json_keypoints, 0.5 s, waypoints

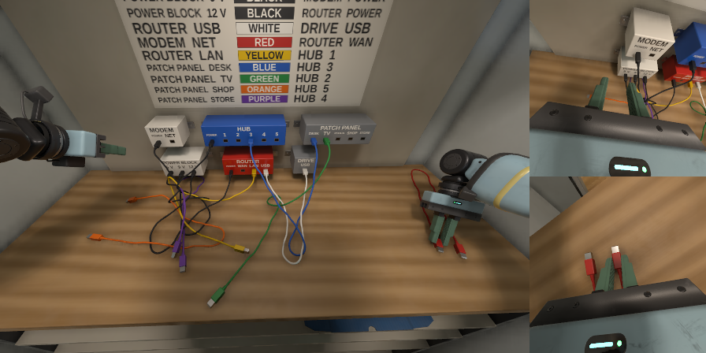R 470 -473 16, -55 22 -80, 37 93 1, 14. L 590 381 222, 77 -8 -64, -9 -100 1, 34. Base. Head 0 40. Camera 187 0 477, 76 0 -64, 0 -100 0
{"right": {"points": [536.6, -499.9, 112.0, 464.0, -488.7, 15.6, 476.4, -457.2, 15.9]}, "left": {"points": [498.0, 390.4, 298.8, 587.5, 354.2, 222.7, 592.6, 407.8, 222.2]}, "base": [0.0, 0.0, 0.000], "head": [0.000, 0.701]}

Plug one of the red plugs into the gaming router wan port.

{"right": {"points": [559.2, -502.5, 158.8, 490.4, -482.5, 62.0, 498.4, -464.1, 62.1]}, "left": {"points": [498.1, 390.3, 298.7, 587.7, 353.9, 222.7, 592.8, 408.1, 222.2]}, "base": [-0.1, 0.0, 0.000]}
